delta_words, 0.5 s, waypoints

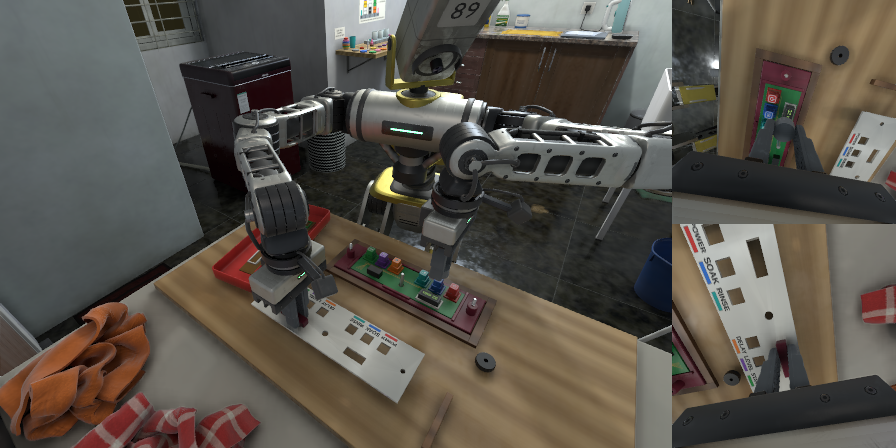R -76 436 341, 0 100 -1, -60 0 -80, 12. L 166 394 403, 0 100 0, -60 0 -80, 27. Base. Camera 508, -2 60 80, 100 3 0

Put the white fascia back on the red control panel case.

R right 108 up 16 away 93 tipaway 0 close 6 L right 0 close 21 B500500500
